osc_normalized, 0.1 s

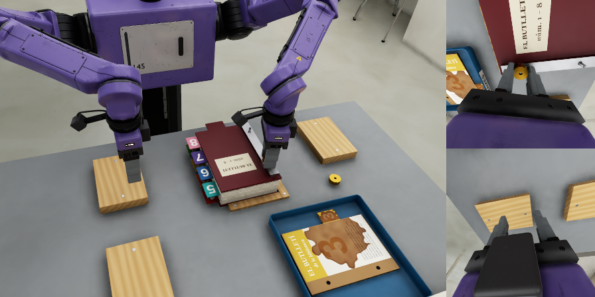R 470 -142 106, 0 0 -100, 100 0 0, 58. L 511 179 84, 0 0 -100, -96 29 0, 29. Base. Camera 1090 -183 726, -68 28 -68, 33 94 6

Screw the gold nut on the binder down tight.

[0.000, 0.000, 0.000, 0.000, 0.000, 0.000, -0.24, 0.000, 0.000, 0.000, 0.000, 0.000, -0.330, 0.99, 0.000, 0.000, 0.000]
